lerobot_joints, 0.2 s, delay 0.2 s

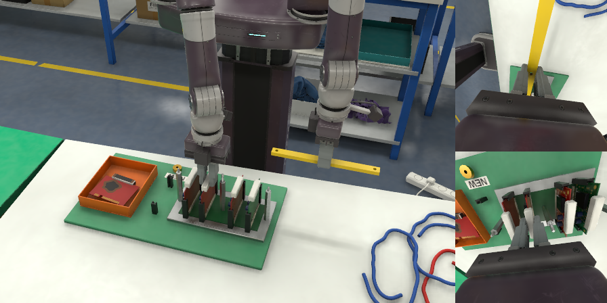R joints -31 54 34 67 0 25 31, 431 34 870, -1 -1 -100, 0 100 -1, 15. L joints 19 33 32 105 0 10 -108, 370 294 946, -1 0 -100, 100 1 -1, 18. Torso joints 839. Base. Camera 1293 347 1678, -75 -23 -62, -30 96 0
{"right_j1.pos": -31.0, "right_j2.pos": 54.3, "right_j3.pos": 33.8, "right_j4.pos": 67.4, "right_j5.pos": -0.1, "right_j6.pos": 25.1, "right_j7.pos": 31.0, "right_grip.pos": 16, "left_j1.pos": 18.6, "left_j2.pos": 32.9, "left_j3.pos": 32.3, "left_j4.pos": 104.7, "left_j5.pos": 0.0, "left_j6.pos": 10.5, "left_j7.pos": -108.3, "left_grip.pos": 19, "t1.pos": 839.2, "forward.pos": 0.0, "left.pos": 0.0, "turn_left.pos": 0.0}

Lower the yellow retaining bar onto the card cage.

{"right_j1.pos": -31.0, "right_j2.pos": 53.7, "right_j3.pos": 33.8, "right_j4.pos": 67.7, "right_j5.pos": -0.2, "right_j6.pos": 25.4, "right_j7.pos": 31.0, "right_grip.pos": 27, "left_j1.pos": 18.6, "left_j2.pos": 32.9, "left_j3.pos": 32.3, "left_j4.pos": 104.8, "left_j5.pos": 0.1, "left_j6.pos": 10.4, "left_j7.pos": -108.4, "left_grip.pos": 0, "t1.pos": 839.3, "forward.pos": -0.1, "left.pos": -0.2, "turn_left.pos": 0.0}
